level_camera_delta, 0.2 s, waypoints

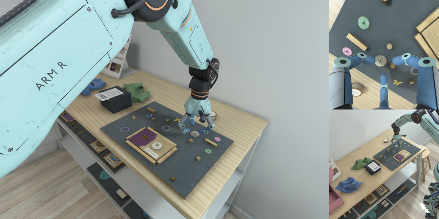R 128 440 542, -1 100 -1, -88 -1 47, 43, tips 0 -30 133, 25 14 133, -26 14 133. Base. Camera 483, 2 54 84, 100 -3 0

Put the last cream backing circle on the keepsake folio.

R511514506501492500501t500500500i499499500m500500500 B500500500
